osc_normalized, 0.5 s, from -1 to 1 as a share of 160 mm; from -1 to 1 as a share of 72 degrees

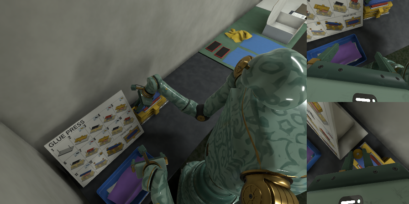R 540 -205 113, 45 22 -87, 46 -89 1, 27. L 401 109 213, 27 -57 -78, -90 -44 1, 110. Base. Camera 315 383 992, 13 -59 -80, -98 -21 0

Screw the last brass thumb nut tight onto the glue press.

[0.001, 0.003, -0.001, 0.000, -0.001, -0.296, 0.69, 0.000, 0.000, 0.000, 0.000, 0.000, 0.000, -1.00, 0.000, 0.000, 0.000]
